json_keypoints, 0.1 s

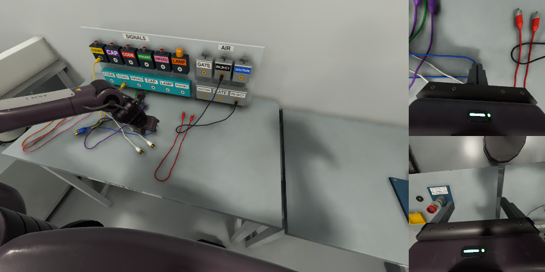R 344 -382 381, 0 0 -100, 0 100 0, 110. L 529 350 28, 42 0 -91, 0 -100 1, 1. Base. Head 14 52. Camera 127 20 583, 60 15 -79, 24 -97 0
{"right": {"points": [344.4, -382.1, 501.4, 344.1, -447.1, 381.4, 344.1, -317.1, 381.4]}, "left": {"points": [478.9, 350.5, 137.1, 529.5, 339.5, 28.3, 529.4, 360.9, 28.2]}, "base": [0.0, 0.0, 0.000], "head": [0.244, 0.906]}

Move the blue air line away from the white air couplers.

{"right": {"points": [343.9, -383.2, 501.3, 343.6, -448.0, 381.2, 343.6, -318.0, 381.5]}, "left": {"points": [475.7, 326.1, 160.1, 526.4, 315.5, 51.4, 526.3, 336.0, 51.3]}, "base": [-0.1, 0.0, 0.000], "head": [0.243, 0.906]}
